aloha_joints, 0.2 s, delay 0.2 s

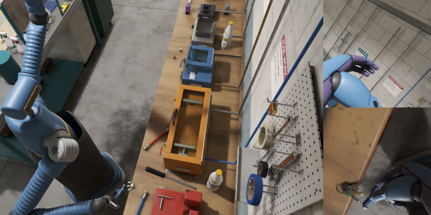R joints -59 -2 54 142 73 -69 128, 151 -500 891, 93 27 -24, -23 -7 -97, 5, tips 17 26 144, 15 59 142, 6 35 80, -9 32 70. L joints 124 32 -39 89 -92 73 -69, 431 64 2017, 5 -100 -8, -99 -5 -9, 116, tips 15 27 139, 23 -111 142, 6 -111 142, -11 -112 137. Torso joints 473. Camera 90 -1053 2594, 33 43 -84, 75 -66 -4
[2.171, 0.554, -0.679, 1.550, -1.609, 1.268, -1.202, 1.00, 0.015, 0.027, 0.139, 0.023, -0.111, 0.142, 0.006, -0.111, 0.142, -0.011, -0.112, 0.137, -1.025, -0.029, 0.940, 2.471, 1.282, -1.204, 2.227, 0.05, 0.017, 0.026, 0.144, 0.015, 0.059, 0.142, 0.006, 0.035, 0.080, -0.009, 0.032, 0.070, 0.473]

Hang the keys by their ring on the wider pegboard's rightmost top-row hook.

[2.171, 0.554, -0.679, 1.550, -1.609, 1.268, -1.202, 1.00, 0.015, 0.027, 0.139, 0.023, -0.111, 0.142, 0.006, -0.111, 0.142, -0.011, -0.111, 0.137, -1.021, -0.028, 0.938, 2.469, 1.278, -1.205, 2.235, 0.03, 0.015, 0.024, 0.143, 0.015, 0.058, 0.142, 0.006, 0.035, 0.081, -0.009, 0.032, 0.070, 0.473]
